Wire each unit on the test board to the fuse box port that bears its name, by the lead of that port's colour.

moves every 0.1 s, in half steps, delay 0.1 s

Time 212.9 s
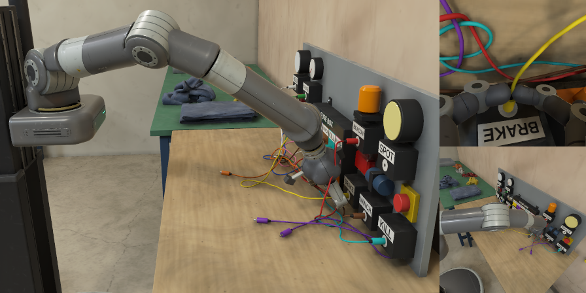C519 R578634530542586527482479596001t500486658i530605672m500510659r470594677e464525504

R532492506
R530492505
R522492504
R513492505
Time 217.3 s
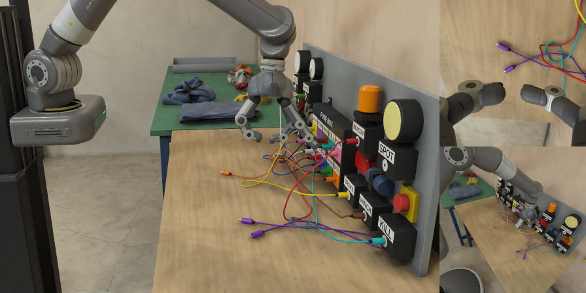C519 R528590521491599490599509494016t500479658i530625657m500519660r470619662e447476538

R502526488500568496500e513512494
R504528491498566495500e513512494
R504530491498566495500e513512500
R504530491495566496500
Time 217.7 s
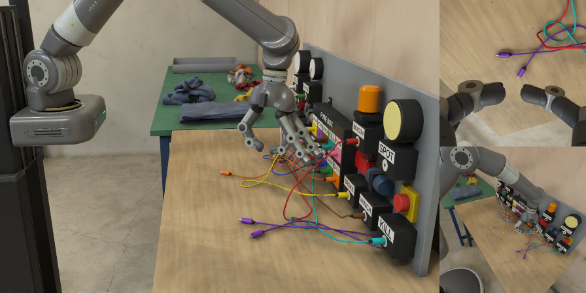C519 R528597518490599495580505440016t500479658i530625657m500519660r470619662e452479538

R502532490492566499500
R500534489490566505500
R497536490489564513500
R497538490489562517500
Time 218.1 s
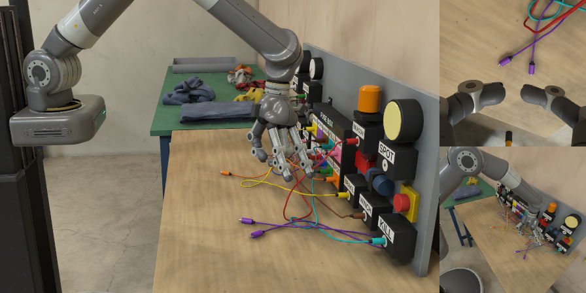C519 R529603516487599495545501411016t500479658i530625657m500519660r470619662e456483540

R495540490490560520500
R495542490493560519500
R497548490495558513500
R505550493497548507500
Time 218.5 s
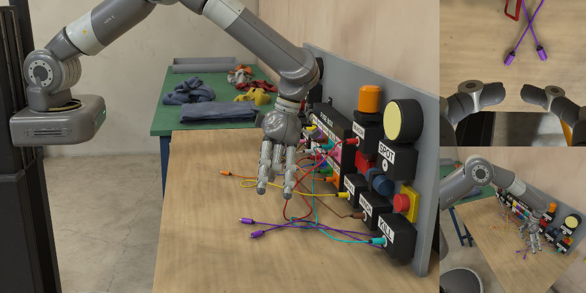C519 R527612514471596498499498400016t500479658i530625657m500519660r470619662e466496542

R515548495499534504500
R520544497499520502500
R520536497498510499500
R517524500
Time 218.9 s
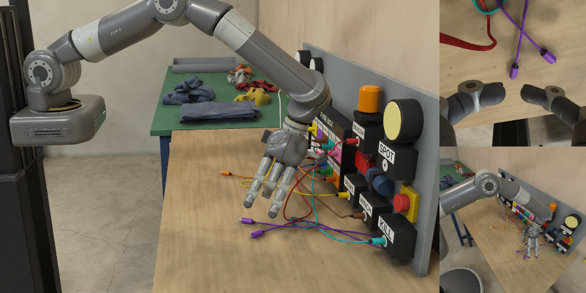C519 R530623513467594505471495404016t500479658i530625657m500519660r470619662e473508540

R508510501
hold
hold
R477502500500502500500
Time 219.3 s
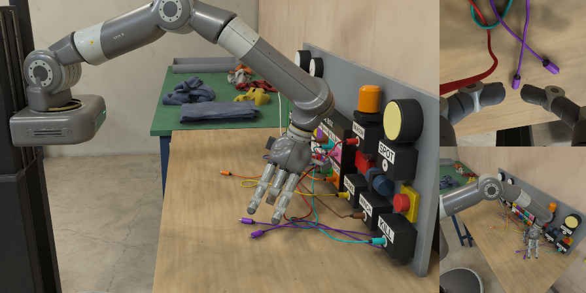C519 R532626513468595505470495405016t500479658i530625657m500519660r470619662e474511540

R456510498502506501500
R449532498502508501500e484478485
R456556498500508500500
R471566498
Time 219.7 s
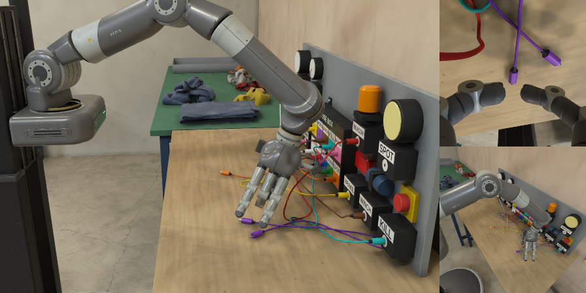C519 R523631513468594507466496406016t500479658i530625657m500519660r470619662e472507537

R487560500500502500500
R497546501
R500530500
R500514500
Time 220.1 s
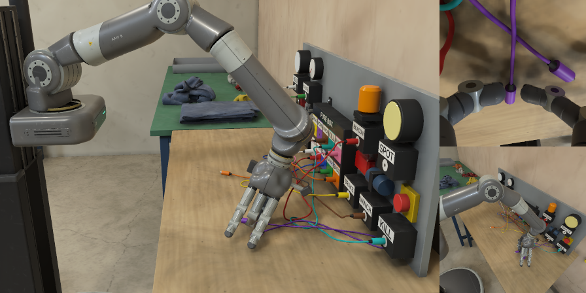C519 R521643513468594508464495407016t500479658i530625657m500519660r470619662e474513536

hold
Rt500499501
hold
Rt500503501m500496500
Rt500504501m500495500
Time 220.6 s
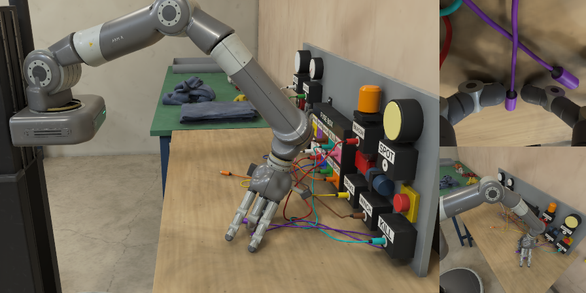C519 R521644513468594508464496407016t500480657i530625657m500519660r470619662e474513536

Rm500495500
Rt500503501m500495500
Rt500503501m500495500
Rt500503501m500495500
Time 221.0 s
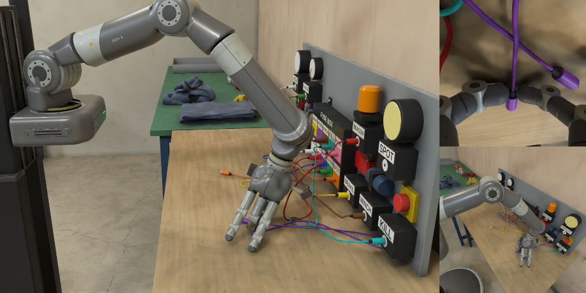C519 R521643513468595508464496407006t500484657i530625657m500513660r470619662e474513536

Rt500500499m500496498r500505495
Rt500503497i500496503m500492494r500502498
Rt500507495i500492507m500486491r500498501
Rt500509495m500485491r500495504
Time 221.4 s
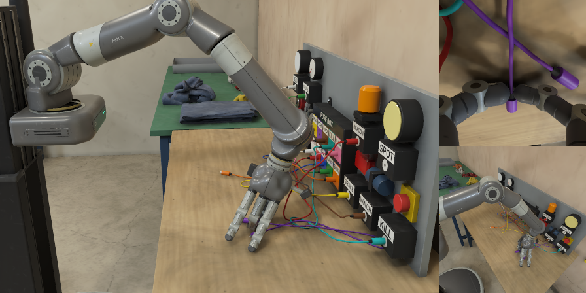C519 R521644513468595508464495407002t500485657i530624658m500510659r470617663e474513536

R500498500t500509496i500493506r500495504
R499484502i500491507m500487493r500497502
R500466506502498501500i500490508r500498502
R501446513503488499500t500508497i500492506m500488494r500498501
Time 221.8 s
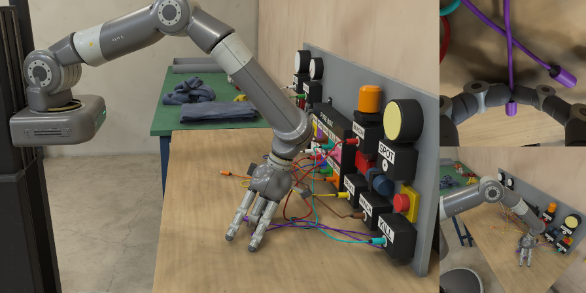C519 R521641513468594507465495407000t500486657i530616664m500509659r470610669e473511537

R502432522501474498500t500505498i500492505m500492496r500497502
R503428531498460493500t500504498i500494504m500494497r500498501
R505430538498452489500i500494504m500492497
R504432540499448487500t500505498i500494504
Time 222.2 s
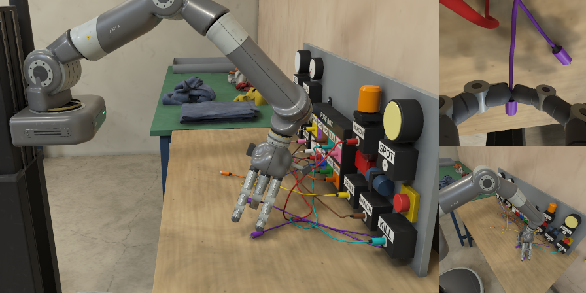C519 R521629517470595501482496402001t500485657i530608670m500509659r470605672e469501542

R503436542500446483500t500506497i500496502m500491495
R503440542503446482500t500507496i500499500m500489494
R502440541504446482500t500508496i500499500m500487493
R503440544506446483500t500509495i500497501m500486492
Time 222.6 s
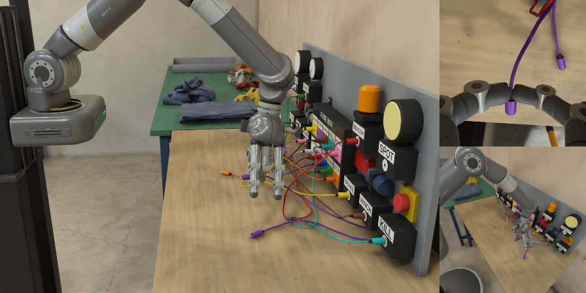C519 R523615526485598492522495403000t500485658i530603673m500509660r470603674e458484548

R505442544508446486500t500510495i500496502m500485491
R503444544506446489500i500496502
R503448544504444495500i500496502
R503462548503442499500m500484491e472480494
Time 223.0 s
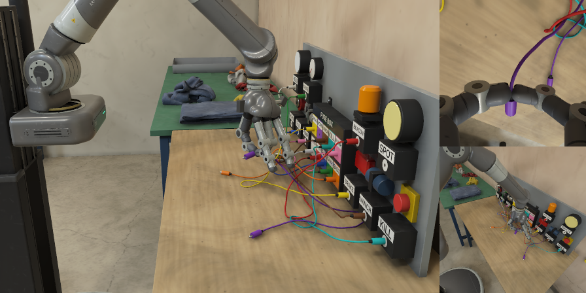C519 R524601537500600493564494423000t500486658i530599675m500509660r470602674e444471549

R502480552502440501500
R502496550502438501500t500510494i500498501
R504508553500436500500
R502514552500438500500
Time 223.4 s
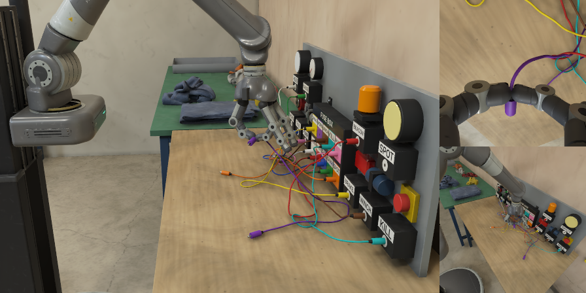C519 R524597548503600495592495461000t500486658i530596676m500509660r470602674e442470549

R501516554502438501500
R502514552502438501500
R502514552500438500500
R501514554501436498500
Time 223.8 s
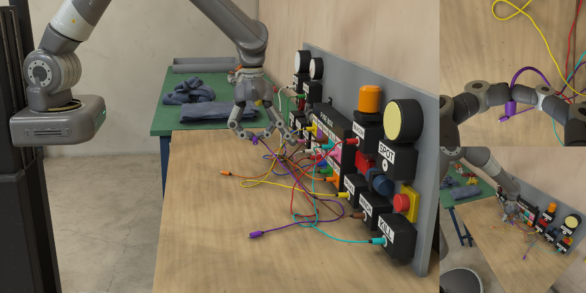C519 R525600560505600497600495508000t500486658i530596676m500509660r470602674e444471549

R503512555501436498500
R508510552500438500500
R514510552500438500500
R523510553497440497500
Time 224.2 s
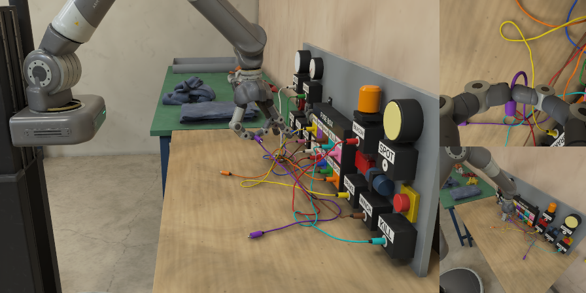C519 R526603570506600499587495549000t500486658i530596676m500509660r470602674e446473548

R527508553495440492500
R532504552493442489500
R535504549490444486500
R539506549492446482500e515512512
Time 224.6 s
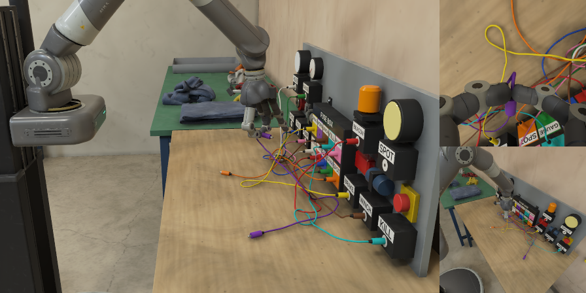C519 R533604583513599499551494586000t500486658i530596676m500509660r470602674e452477551

R541506550493446478500e515512506
R544512547495446479500e518518503
R546522547498448482500
R552526543501450485500
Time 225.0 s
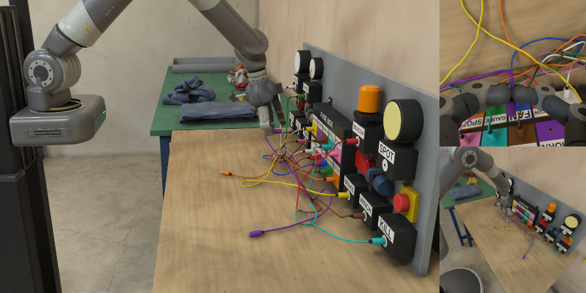C519 R542607594526596503511494599000t500486658i530596676m500509660r470602674e457482552

R556528538502456490500
R557528530502470494500
R557526526501484498500
R547522516501494498500
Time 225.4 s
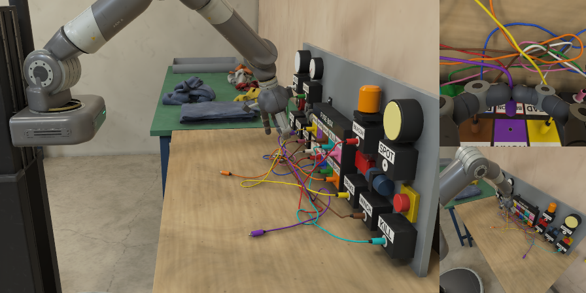C519 R553612602530595511483494598000t500486658i530596676m500509660r470602674e464491550

R533516508
R516508502
Rt500508496i500499500m500488493
Rt500505498m500492496
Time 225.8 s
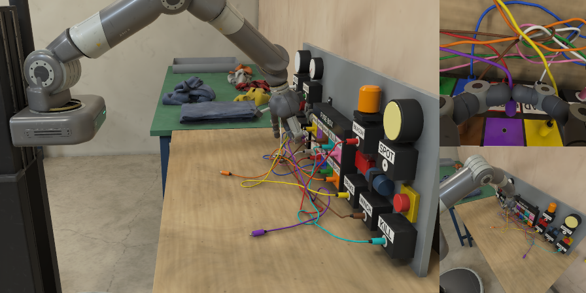C519 R561616604530595512480494598000t500486658i530595676m500509660r470602674e469498552

Ri500499500
R501498498
R509498499
R518496498499500502500
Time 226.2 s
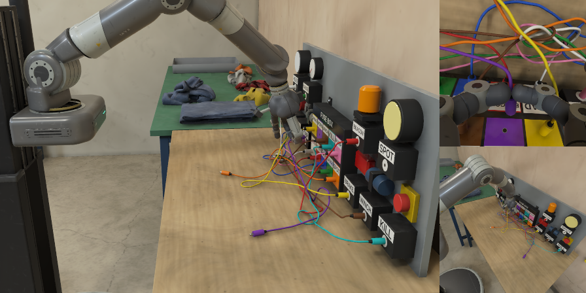C519 R561616604530595512480494598000t500486658i530594677m500509661r470602674e469498551

R526496499
R530496499499500502500
R528498500
R525498501
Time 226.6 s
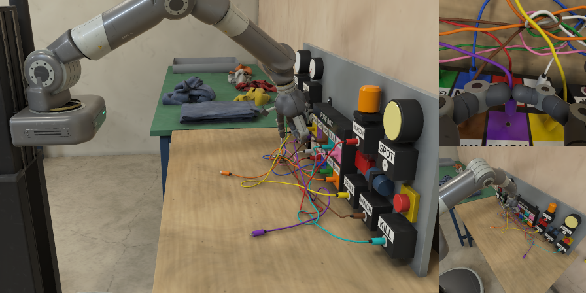C519 R567615603529595511481494598000t500486658i530594677m500509661r470602674e472503552

R523498502
R520498503
R516494508
R515490510
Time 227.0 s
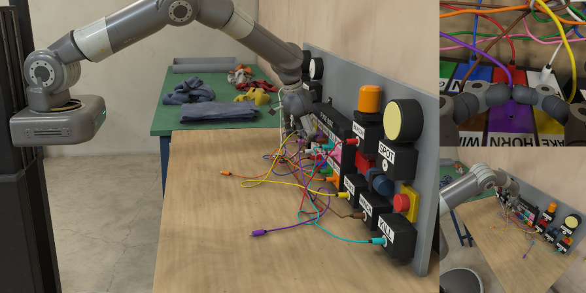C519 R571615604529595511481494598000t500486658i530594677m500509661r470602674e474506554

R520488510t500507496m500490494
R524490509t500508495i500501500m500489493
R529492507t500509495m500487492
R532492506t500510494m500486491
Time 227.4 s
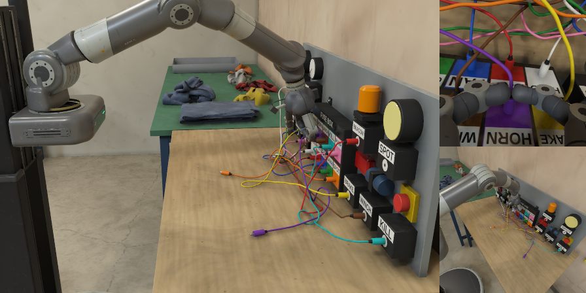C519 R573614605528595511481494598001t500485658i530595676m500509660r470602674e475508555

R528494504t500511494m500484491
Rm500483490
R520494503
R510494502
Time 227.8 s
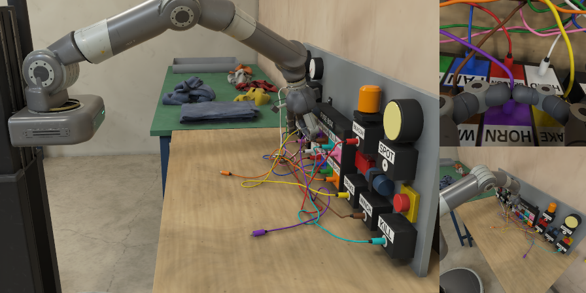C519 R573614606528595511482494598000t500485658i530595676m500509660r470602674e475508556

R501496503
R495496502
R496496500
hold
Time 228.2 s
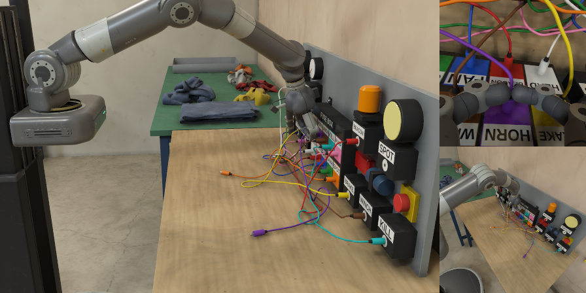C519 R573613606529595511481494598000t500485659i530595676m500508660r470602674e474506555

hold
Rt500510493i500502499m500486491r500507495
R496496500t500504496i500514492m500496496r500509494
R493494502t500497498i500519489m500506499r500516489
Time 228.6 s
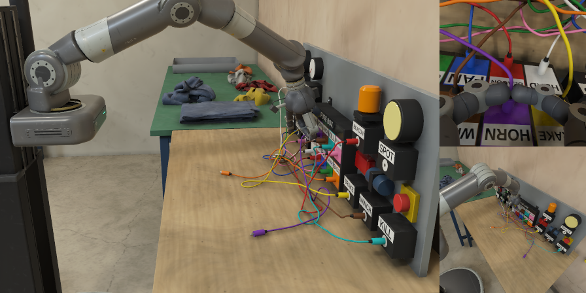C519 R573613606529595511481494598000t500485659i530599675m500509660r470604673e474506555

R493488502t500494499i500525483m500510500r500515489
R489474500m500511501
R486460497i500511491m500506501r500505496
R469446491499502502500r500505496
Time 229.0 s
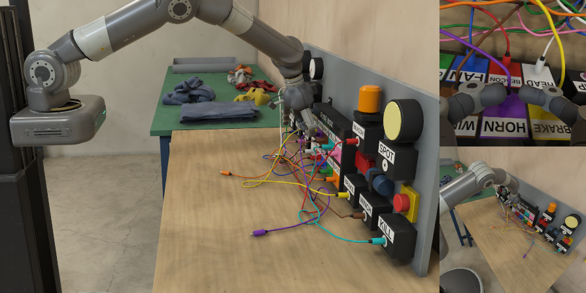C519 R571609606529595511480494598015t500480658i530622659m500518660r470614666e472504555

R451440482499506502500
R435444467499520502500r500505496
R424456457501534503500r500505496
R422468447500542504500r500505496e440430490
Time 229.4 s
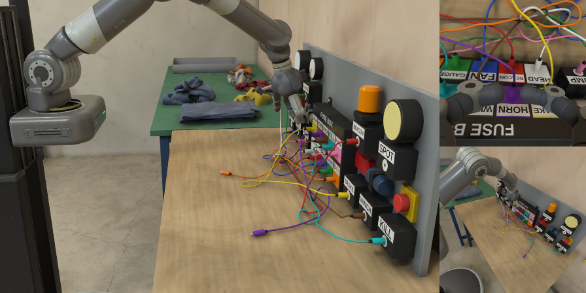C519 R557596599530595507495494600017t500479658i530624657m500519660r470619662e460485551

R422478441499546508500r500505495
R425486438501546509500r500504496
R430492437501546509500r500504496
R437496434501550509500r500503497
